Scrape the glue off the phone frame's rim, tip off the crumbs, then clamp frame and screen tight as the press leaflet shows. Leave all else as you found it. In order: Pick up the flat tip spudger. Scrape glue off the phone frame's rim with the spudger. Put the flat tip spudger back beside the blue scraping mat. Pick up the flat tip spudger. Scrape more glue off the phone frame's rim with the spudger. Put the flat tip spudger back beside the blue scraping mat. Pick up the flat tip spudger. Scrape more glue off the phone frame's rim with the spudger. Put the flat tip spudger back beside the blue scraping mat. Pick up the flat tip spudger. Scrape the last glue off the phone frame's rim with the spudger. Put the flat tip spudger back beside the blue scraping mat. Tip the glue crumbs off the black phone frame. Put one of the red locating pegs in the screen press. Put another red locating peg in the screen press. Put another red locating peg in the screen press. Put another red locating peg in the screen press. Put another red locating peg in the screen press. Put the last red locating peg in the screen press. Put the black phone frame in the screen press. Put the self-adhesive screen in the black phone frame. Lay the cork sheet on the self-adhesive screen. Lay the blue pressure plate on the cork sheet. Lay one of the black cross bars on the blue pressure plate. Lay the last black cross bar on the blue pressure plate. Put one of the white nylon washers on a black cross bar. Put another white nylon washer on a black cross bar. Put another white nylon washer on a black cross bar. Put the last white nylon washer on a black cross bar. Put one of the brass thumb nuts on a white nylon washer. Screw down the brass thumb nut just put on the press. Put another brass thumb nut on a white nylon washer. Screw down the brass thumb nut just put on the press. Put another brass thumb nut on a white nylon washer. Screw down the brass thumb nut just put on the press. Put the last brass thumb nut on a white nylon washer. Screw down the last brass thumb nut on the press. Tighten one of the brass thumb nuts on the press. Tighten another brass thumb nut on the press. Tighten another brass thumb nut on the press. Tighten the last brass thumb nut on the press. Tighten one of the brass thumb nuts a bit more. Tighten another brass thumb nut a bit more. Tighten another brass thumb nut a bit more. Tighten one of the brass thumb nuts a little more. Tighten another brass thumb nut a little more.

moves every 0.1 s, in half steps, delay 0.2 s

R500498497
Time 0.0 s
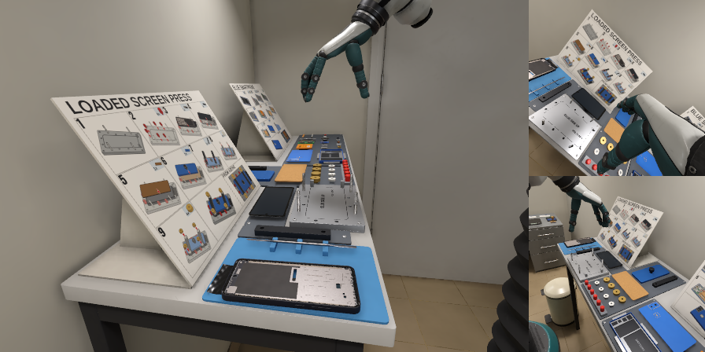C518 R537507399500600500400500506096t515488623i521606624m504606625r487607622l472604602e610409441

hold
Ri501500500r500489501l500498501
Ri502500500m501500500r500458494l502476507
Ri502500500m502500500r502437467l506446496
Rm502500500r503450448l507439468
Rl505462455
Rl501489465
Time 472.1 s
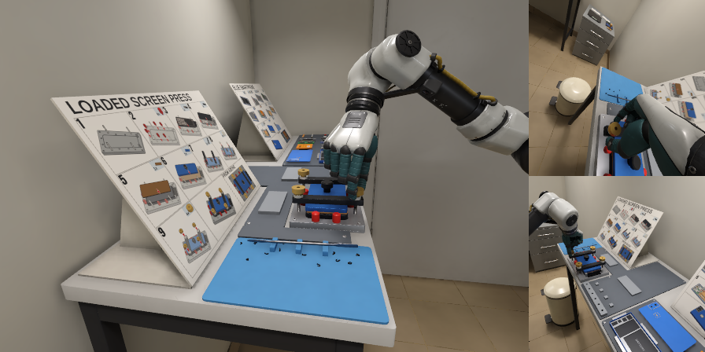C518 R539547365500600500440500420015t515525625i515567626m506544574r490540566l479539560e620530365

R501496499500534500500t500510497i501489496m500500498r500501498l500500498
R501498499501566501500t501513496i502486495m500500497r500500497l501500497
R503498497503596500500t502513496i502486495m500500497r500500497
R503496500501608501500t505519494i503482494m500500497r500500497l501501497
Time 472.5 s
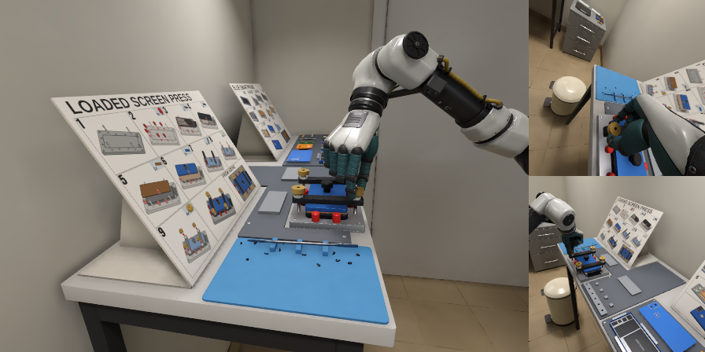C518 R539547365501600500430500429010t515529624i516564626m506544574r490540565l478539559e622533365

R501496501501608501500t508523492i503478491m500500497r500500497
R501496501501610501500m500500497r500500497l500500498
R503496500501608499500t510522492m500500497r500500497l500500498
R504494502501586499500t512523492m500500497l500500498
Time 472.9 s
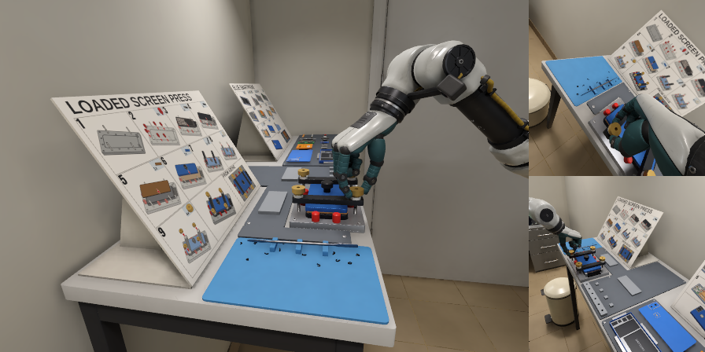C518 R539547364500600500400500493009t510530624i518563625m507544570r490540561l479540555e627542353

R503494497503558500500t513522492m500500497r500501497l500501498
R502494496503542500500
R502496496501538499500t512522492i501479492m500500497l500501498
R503496497501538499500
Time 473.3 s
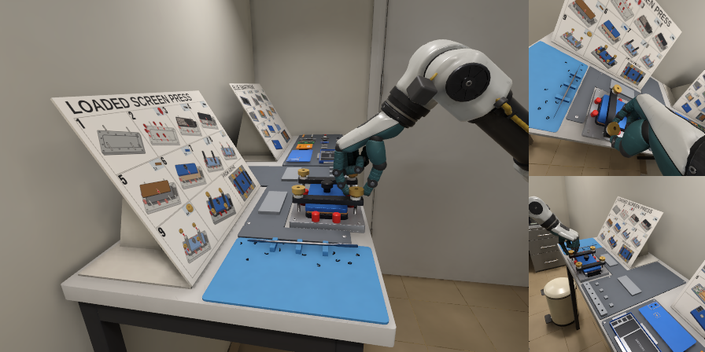C518 R539547365500600500414500552008t510531623i517563625m507544566r490540558l479540553e624543337

R504496499501538499500t513521493i502480493m500501498r499501499l500501499
R501496499500492500500
hold
Rt513521492i503481493r500502499
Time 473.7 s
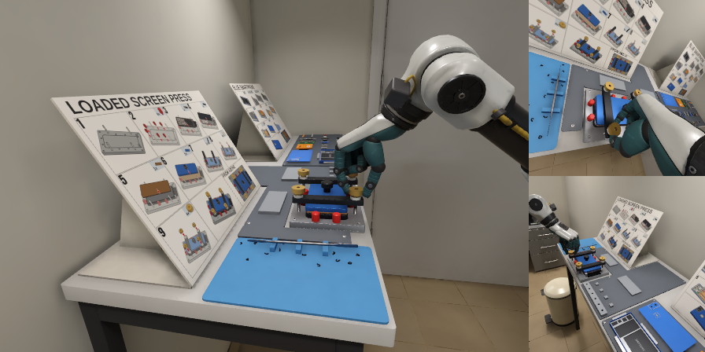C518 R538547364500600500431500572008t511530623i515564625m507544563r490541557l478541551e621542331

hold
hold
R502496496500498500500t508515496i502486496
R503496497500496500500t502505499i500496499r500499500
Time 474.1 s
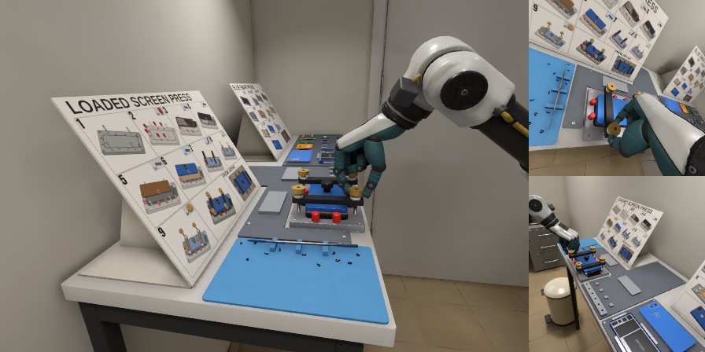C518 R539547365500600500424500565009t514530624i515563625m507545562r490543556l478542551e622542333

R501496499500494500500t500499500i500501500
R500494500500492500500t500497500i500503500
R494478511500476500500t501495500i500505500
R485462528500456500500i500504500
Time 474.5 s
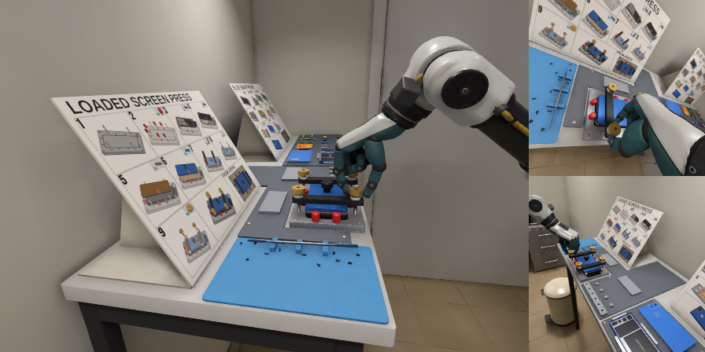C518 R539547364500600500422500562011t513529624i515565625m507545562r490542556l478542551e622542333

R469464555500436500500i500502500
R457482577500424500500m500500501r500500501l500500501
R449492590499420501500m500499505r500498503l500498504
R449494590499424501500t501500500i500501500m500498507r500498506l500499503
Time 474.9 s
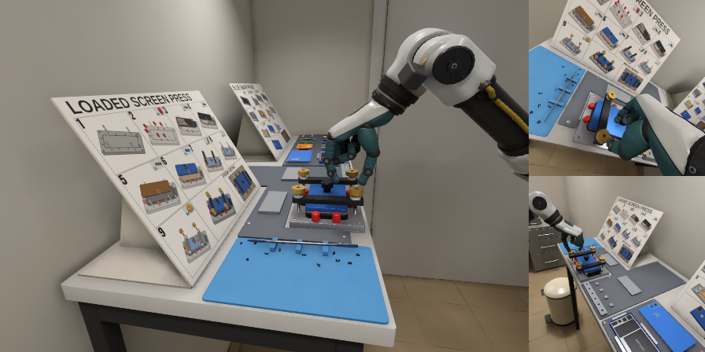C518 R535542370501600500407501537018t514524624i515569625m507545562r490542556l478542551e620539346

R457496575500434503500m500498508r500499504l501498505
R468498554500448503500m500500506l500500503
R477502540499456501500t501499501m500500502r500500502l500500503
R480504537500460503500m500500502l500500502
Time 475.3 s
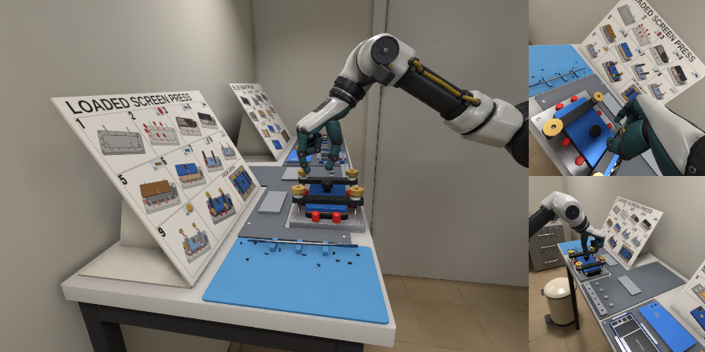C518 R524542389501600500401501485018t514524624i515570625m507543569r490540561l478540555e615524366

R488514525500466503500m500500502r500500502
R495520513501474501500r500500502
R500516503501484501500r500500502l501500501
Rr500500502
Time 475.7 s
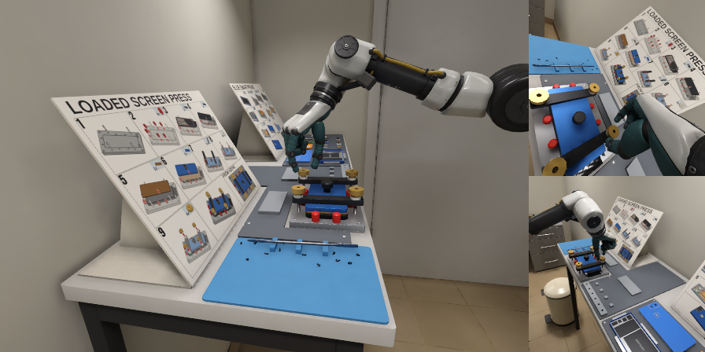C518 R520544396500600500410500457019t515523625i515570625m507543573r490540563l478540558e608509370

R503496497500500500500r500500502
Rl500499501
hold
hold
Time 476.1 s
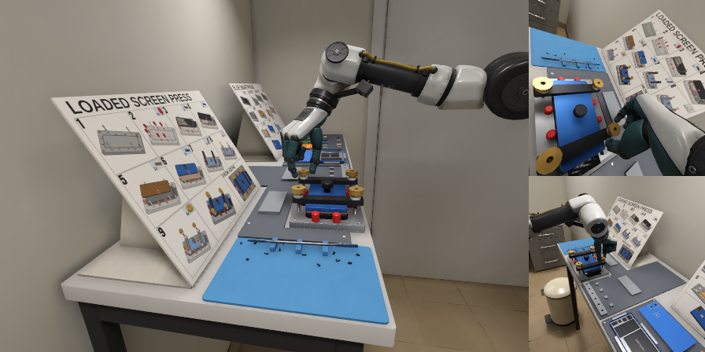C518 R519547397500600500413500451019t515523625i515570625m507543574r490540565l479540559e606505369

R504496496
Rt500506500i500496500
R504496496500502500500
R503496497500504500500t500506500i500496500
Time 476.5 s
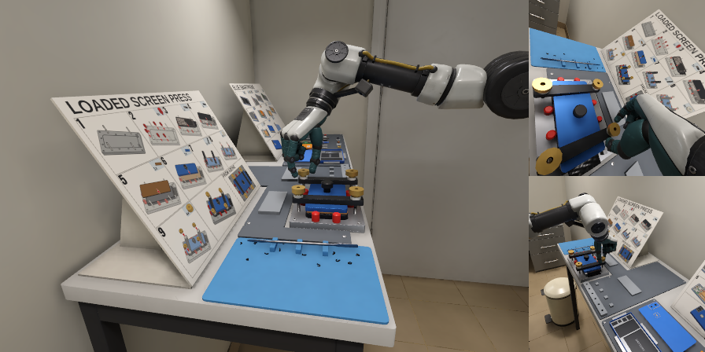C518 R519546397500600500413500451019t515523625i515570625m507543574r490540566l478539560e606505369

R503496497501504501500t500505500i500496500
R503494497501508501500t500500499i500496500
R503496497500520500500t500507498i500495499
R503496497500534500500t501519494i502484495m500501498r500500497l501501498
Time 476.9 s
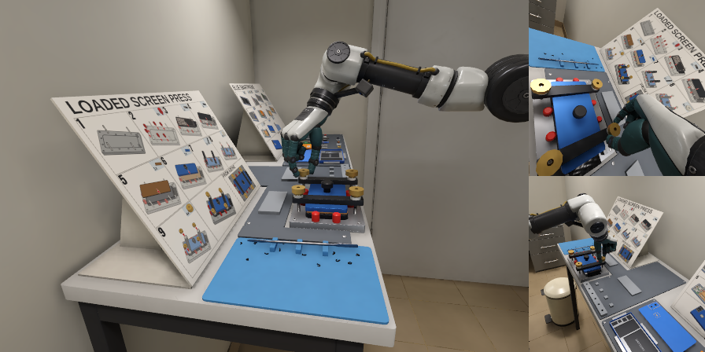C518 R519546397500600500412500453012t515528625i515566626m507543574r490540566l478539560e607507369

R503496497500558500500t502525492i504478492m500500497
R503496497500580500500t502516496i502487496m500500497r500500497l501500497
R503496497500594500500t503510497i501491497m500500497r500500497l501500497
R503496497500600500500t505511497m500500497r500500497
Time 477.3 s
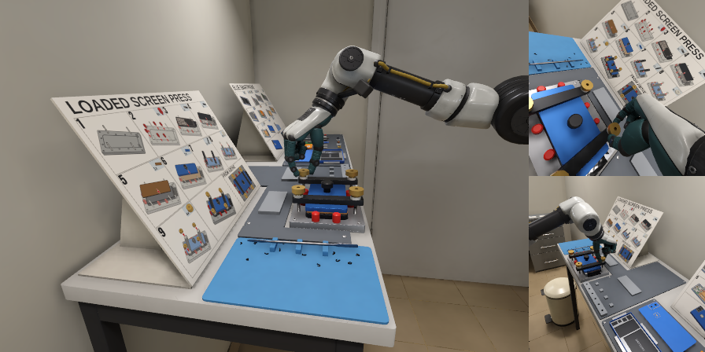C518 R519547397500600500401500484008t513530624i516564625m507543571r490540564l479540558e611516368

R503496497500602500500t506510497m500500497r500500497l500500498
R503496497501604499500t506512497i501489497m500500497r500500497l500500498
R501494499501604499500t507515496i502485496m500500497l500500498
R501494499501602499500t506518494i502482494m500500497r500501497l500501498
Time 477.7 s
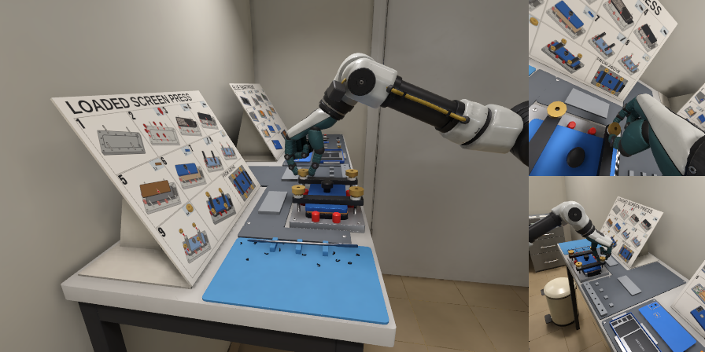C518 R520547397500600499415500552008t512531624i516565625m507543568r490540560l479540555e612525359

R503494497501588499500t507521493i503480493m500500497l500501498
R503494497501574499500t507522492i503480492m500501498
R503494497500564500500t507521493i502481493r499501499l500501499
R503494497500550500500m500501499l500501499
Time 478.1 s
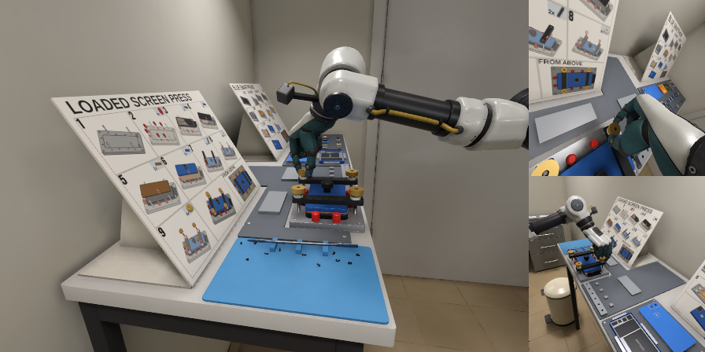C518 R519547397500600500466500594008t513531624i517564625m507544564r490541557l479541552e604518348

R503494497500526500500
Rt508521493i503482494r500502499
hold
Rt508519493i502484494
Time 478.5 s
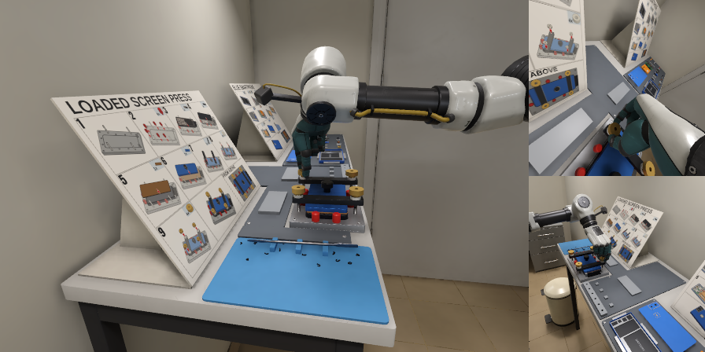C518 R519547397500600500494500600009t513530624i515563625m507545563r490542556l478542551e598506345

Rt508519494
Rt508518494
Rt508519494i503483494
R504490496t507520493i503482494
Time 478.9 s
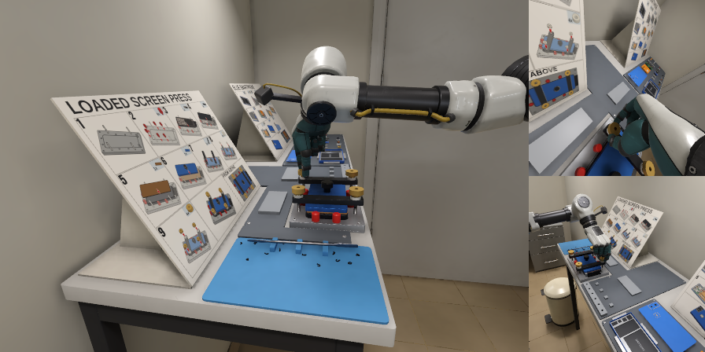C518 R519547397500600500494500600009t514531624i515564625m507545563r490543556l478542551e598506345

hold
R504492496
hold
hold
R504492496500498500500t505513496i502487496
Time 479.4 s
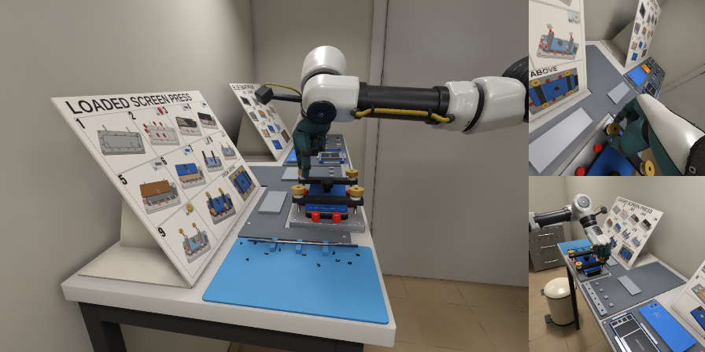C518 R519546397500600500494500600009t515531624i516564625m507545563r490543556l478542551e598507345

R506492497500496500500t501503499i500497499
R506492497500494500500t500498500i500501500
R504490496500490500500t500496500i500503500
R503480494500478500500t500496500i500503500
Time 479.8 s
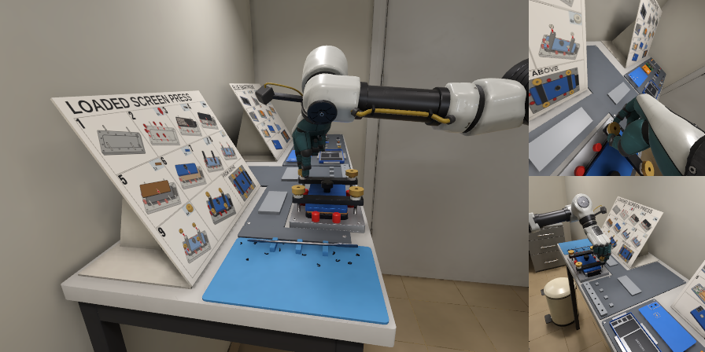C518 R520546397500600500492500600009t515531624i516565625m507545563r490543556l478542551e598508345

R500472489500462500500i500502500
R498476480500438500500t500497500m500500501
R496482472500418500500t500497500m500499505r500499502l500499501
R495488462500406500500i500501500m500499506r500498506l501498505
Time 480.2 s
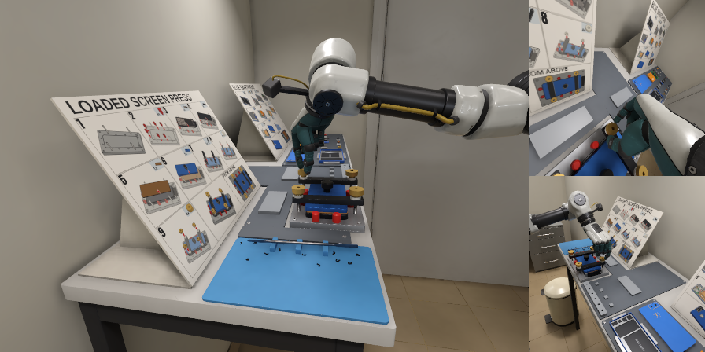C518 R519543396500600500476500597015t515527624i515569625m507545563r490543556l478542551e600513346

R493490454501404501500m499500506r500499504l500498504
R491494449501402501500m499500506r500499506l501498504
R489496447500404500500m500500505r500499505l501499503
R491498449500404500500t500499501
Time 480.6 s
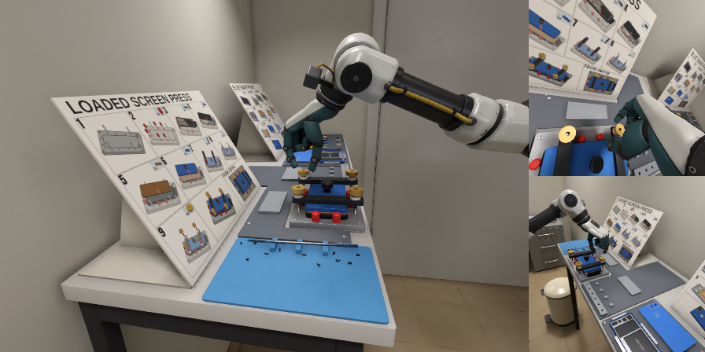C518 R518541389500600500423500564018t515524624i515570625m507544569r490541560l478540555e607523349

R491498449499404501500m500500502l500500502
R489496450497404500500r500500501
R491498451499406499500l500500501
R493504463500414500500l500500501
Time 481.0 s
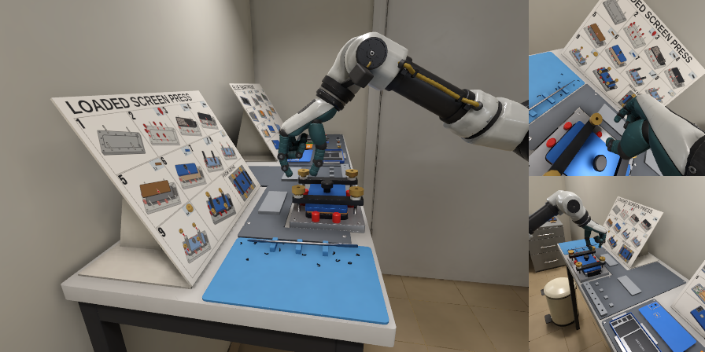C518 R515541378500600501400500500019t515523625i515570625m507544574r490540565l479539558e609523354

R497512476499424501500
R500518489499446501500
R503520494500468500500
R504512496
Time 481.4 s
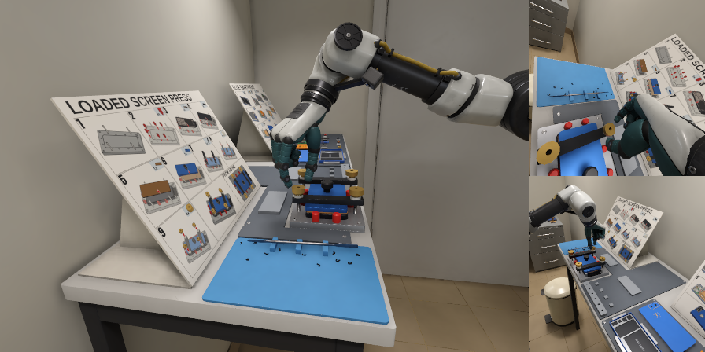C518 R513543371500600500419500441019t515523625i515570625m506543574r490540566l478539559e603511357

R503500494500496500500
R503496497
hold
hold
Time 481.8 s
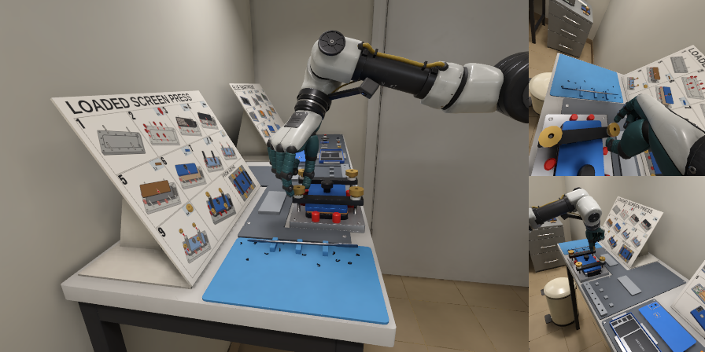C518 R513546370500600500429500430019t515523625i515570625m506543574r490540566l478539559e600506357

R504496499500502500500t500506500i499496500
R503496497500504500500
R504496496500506500500t500506500i500495500
R504496496500508500500t500504500i500495500
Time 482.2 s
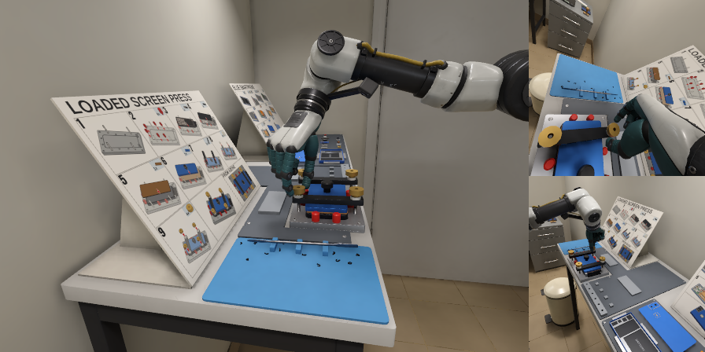C518 R513546370500600500428500430018t515524625i515570625m506543574r490540566l478539559e600505357

R503496497500518500500t501504499i501497499
R503496497500534500500t502512496i502490497m500500498r500500498l501501499
R503498497500558500500t502518494i502484495m500500497r500500497l501501497
R503496497500580500500t503521493i502481494m500500497
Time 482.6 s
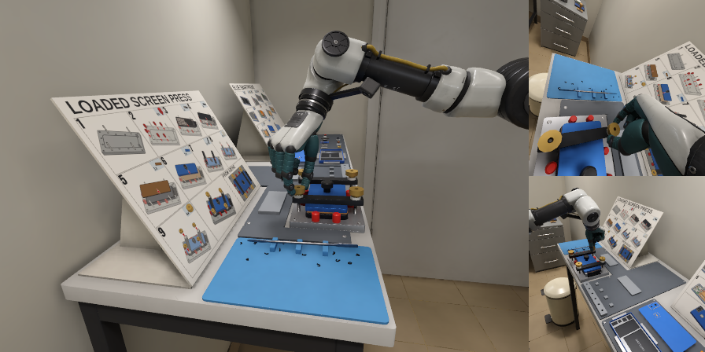C518 R513546370500600500423500436011t514529625i515565625m506543574r490540566l478539559e602509357

R503496497501594501500t505523492i503478492m500500497r500500497l501500497
R501496499501596501500t507523492i503479492m500500497r500500497
R501496499500598500500t508522493i503480493m500500497l500500498
R501496499500596500500t510520493i503482493m500500497r500500497l500500498
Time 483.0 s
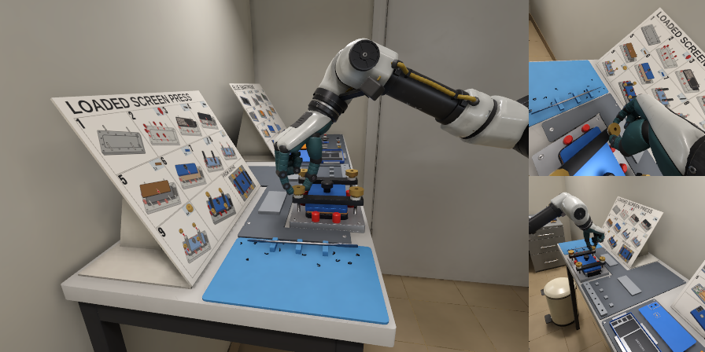C518 R513546370500600500402500483008t511530624i515564625m506544571r490540562l479539556e608523351

R503494500501574499500t510519494i503483494m500500497l500500498
R504494499501550499500t510518494i502484494m500500497r500501497l500501498
R504496499501538499500t511518494m500500497l500501498
R504494499501534499500t511519494i501483494
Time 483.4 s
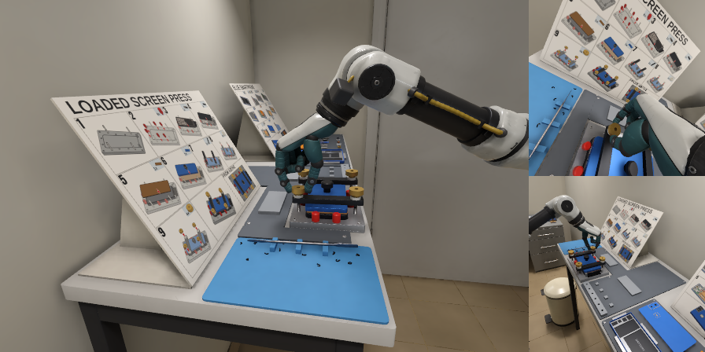C518 R513546370500600499410500544008t510531624i517564625m506544567r490540559l479539553e608526340

R503496497500498500500t512521493i502481493m500501498r499501499l500501499
hold
hold
Rt511521493i501481493r500501499
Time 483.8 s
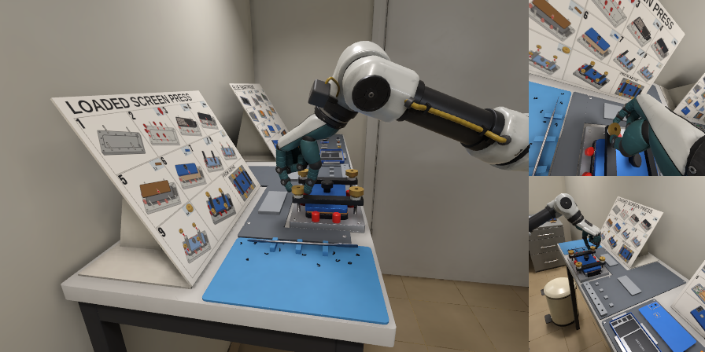C518 R513546370500600500419500559008t510531624i517564625m506544564r490541557l478541552e606525338

R502496496500500500500
Rt510518494i501484494
R503494497500498500500t504508498i501493498
R503494497500496500500t500499500i501501500r500499500
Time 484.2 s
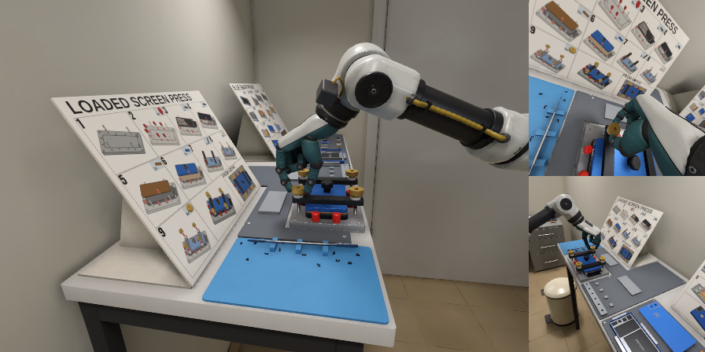C518 R513546370500600500416500555009t512531624i516564625m506545563r490542556l478541551e607526338

R503496497500494500500t500497500i501502500
R503494500500494500500t501496500i501504500
R504484507500484500500
R505468514500470500500
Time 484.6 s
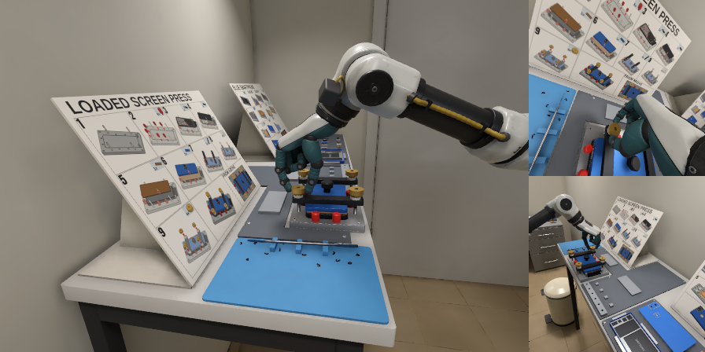C518 R513546370500600499415500552012t511529624i517566625m506545563r490542556l478541551e607526339

R511468539501448501500t502497500i499500500m500499505r500499502l500500503
R517478566500428500500i498500500m500498507r500499506l500499503
R522490586500418500500t502498500i498501500m500498507r500499505l501498506
R523494590500416500500t502499501m500500506
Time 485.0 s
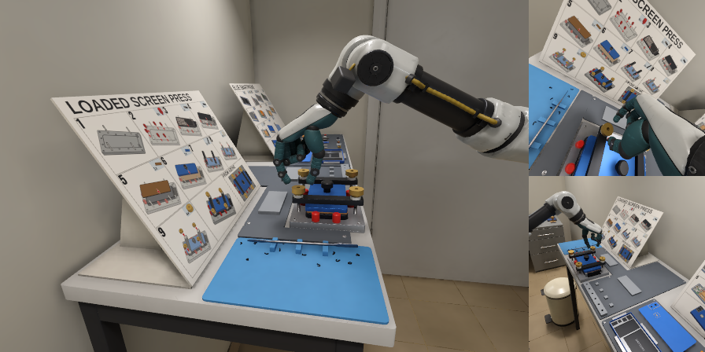C518 R514542374500600500405500532016t512526624i517569625m506544564r490541557l478541552e608525345

R521500576499424501500r500500502l500500503
R515504557499434501500r500500502l500500502
R511512536500450503500m500500502r500500502l500500502
R508518517501468501500m500500501r500500502
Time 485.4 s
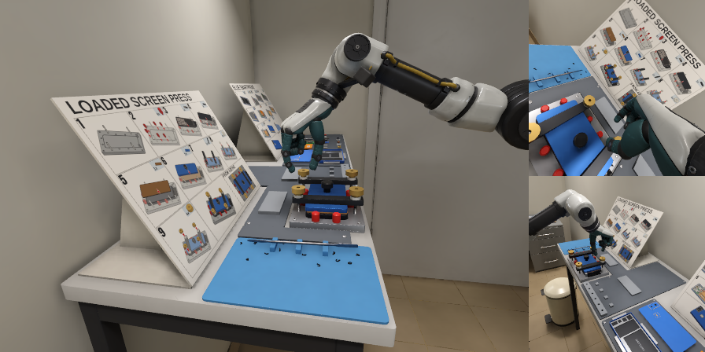C518 R518542391501600500403501475018t515523624i516570625m506543573r490540562l479539557e609515366

R507518505500484500500r500500502
R504508499500494500500r500500502
hold
hold
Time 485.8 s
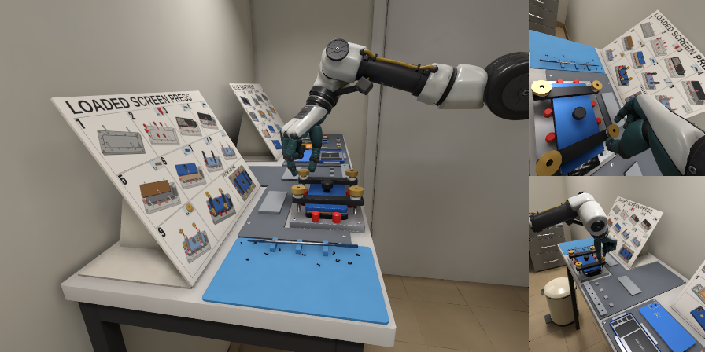C518 R519546397500600499413500451018t515523625i515570625m506543574r490540565l478539559e606505369

Rt500506500i499497501
R503496497500504500500i500492501
R503496497500506500500t500506500i500496500
R503496497500508500500t500502499i500497499
R503496497501518501500t501507498i501494498m500500499r500500499
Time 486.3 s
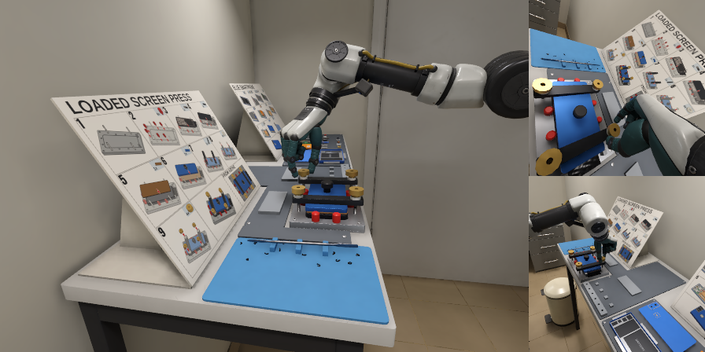C518 R519546397500600499413500451014t515526625i515568626m507543574r490540566l478539559e606505369

R503496497501534501500t501513496i501488497m500500497r500500497l501500498
R504496496500558500500t502522493i503481493
R504496496500580500500t503528490i504475490m500500497r500500497l501500497
R502496496500596500500t505525491i504477491m500500497r500500497
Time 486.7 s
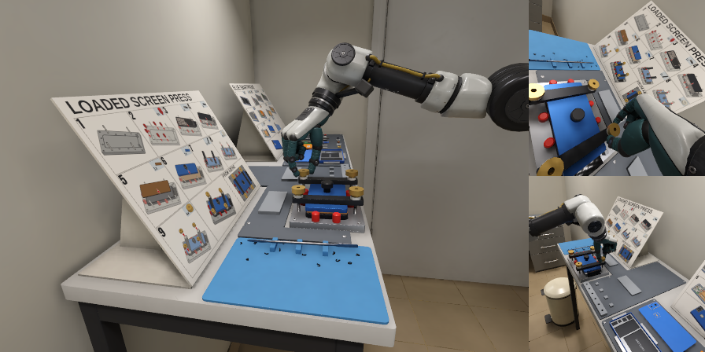C518 R519546397500600500407500464011t515528624i515564625m507543573r490540565l479539559e609512369

R503494497500604500500t507518495i503483495m500500497r500500497l500500498
R503494497500606500500t509520494i503482494m500500497r500500497l500500498
R503496497501606499500t510521493i503481493m500500497r500500497l500500498
R503496497500608497500t510520494i502481493m500500497l500501498
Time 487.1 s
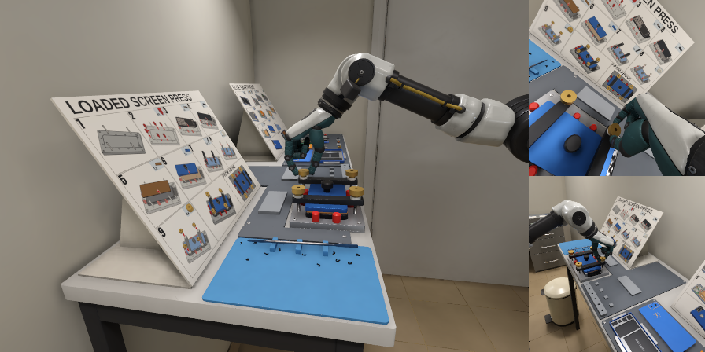C518 R519546397500600500404500528008t510530624i516563625m507543569r490540561l479539556e613524362

R503496497501608499500t510517495i501483494m500500497r500501498l500501498
R503494497501582499500t511516495i501484494m500500497r500501498l500501498
R504494496501548499500i502486495m500501498l500501498
R506494497501524499500t512515496r500501499
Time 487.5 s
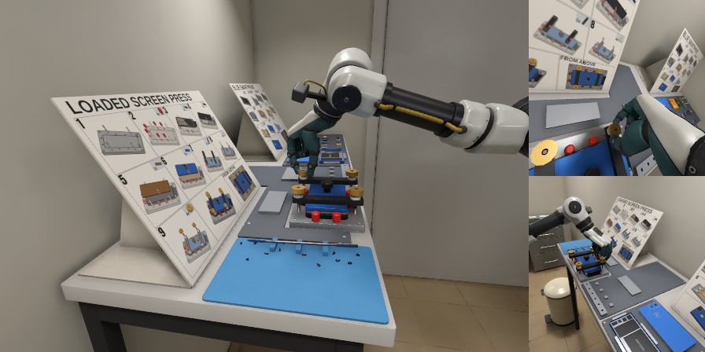C518 R519546397499600499450500586008t510531624i516563625m507544565r490540558l479540553e605520350

R506496497499516499500m500501499l500501499
R503496497500496500500t511516495r499501499
Rt511516495r499501499
hold
